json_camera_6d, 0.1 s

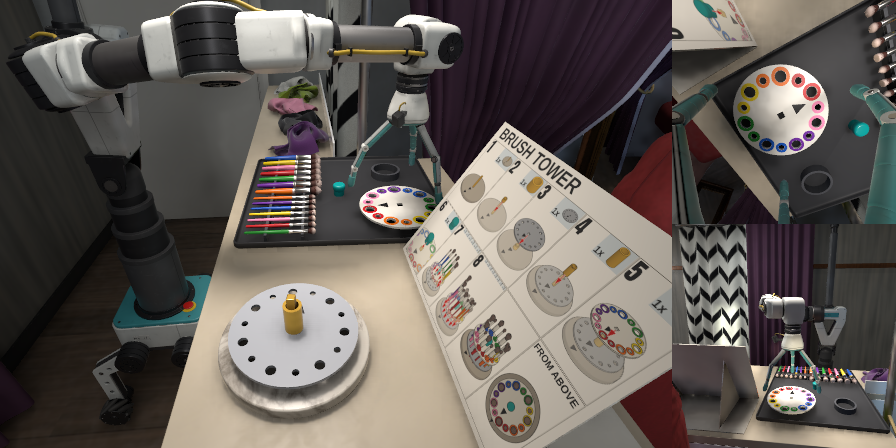R 143 -91 821, -1 83 56, -60 -45 66, 175, tips 0 -110 191, 95 55 191, -95 55 191. Base. Camera 466, 0 -83 -56
{"arm": {"position": [0.143, -0.091, 0.821], "rotation": [-0.801, 0.327, -0.502, -0.599, -0.450, 0.662], "gripper": 0.175, "thumb": [0.000, -0.110, 0.191], "index": [0.095, 0.055, 0.191], "middle": [-0.095, 0.055, 0.191]}, "base": [0.000, 0.000, 0.000]}

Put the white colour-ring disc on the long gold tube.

{"arm": {"position": [0.149, -0.078, 0.830], "rotation": [-0.799, 0.336, -0.500, -0.602, -0.443, 0.664], "gripper": 0.175, "thumb": [0.000, -0.110, 0.191], "index": [0.095, 0.055, 0.191], "middle": [-0.095, 0.055, 0.191]}, "base": [0.000, 0.000, 0.000]}
